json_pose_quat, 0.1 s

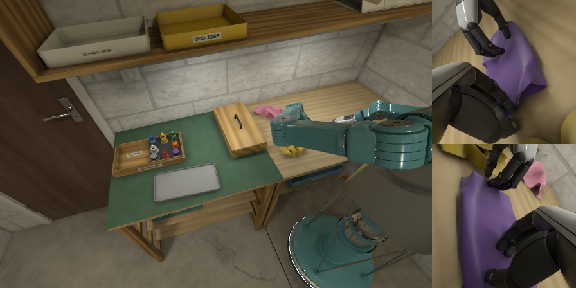R 428 -105 816, 0 0 -100, 77 64 0, 30, tips 15 24 124, 21 69 125, 4 69 125. L 477 58 816, 1 0 -100, -7 100 0, 12, tips 15 -33 124, 21 -60 125, 4 -60 125. Base. Camera -122 687 1609, 65 -14 -75, -28 -96 -6
{"right": {"position": [0.428, -0.105, 0.816], "rotation": [0.000, -0.424, -0.906, 0.001], "gripper": 0.030, "thumb": [0.015, 0.024, 0.124], "index": [0.021, 0.069, 0.125], "middle": [0.004, 0.069, 0.125]}, "left": {"position": [0.477, 0.058, 0.816], "rotation": [0.003, -0.033, 0.999, 0.001], "gripper": 0.012, "thumb": [0.015, -0.033, 0.124], "index": [0.021, -0.060, 0.125], "middle": [0.004, -0.060, 0.125]}, "base": [0.000, 0.000, 0.000]}

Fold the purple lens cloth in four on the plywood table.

{"right": {"position": [0.427, -0.105, 0.816], "rotation": [0.001, -0.423, -0.906, 0.002], "index": [0.021, 0.069, 0.126], "middle": [0.004, 0.070, 0.125]}, "left": {"position": [0.472, 0.059, 0.815], "rotation": [0.003, -0.033, 0.999, 0.002], "gripper": 0.013, "thumb": [0.016, -0.033, 0.124], "index": [0.021, -0.062, 0.126]}}
